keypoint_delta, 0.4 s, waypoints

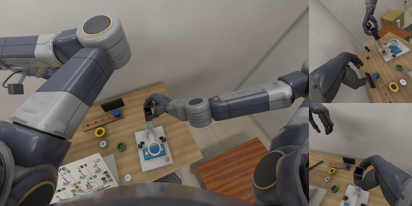R -26 514 249, -52 85 -12, -27 -2 96, 25, tips 15 26 124, 24 67 125, 6 67 125, -10 43 56, -22 42 51. L -291 444 305, 0 100 0, -93 0 -36, 37, tips 15 -20 124, 23 -73 125, 6 -73 125, -10 -40 66, -22 -39 60. Base. Head 0 60. Camera 855, 0 87 49, 100 0 0

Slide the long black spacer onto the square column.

R500558500496499514503500488t502521494i499489497m500490497r500500500l500500500 L499500500496501498505501502t500501500i500499500r500500500l500500500 B500500500 E501500
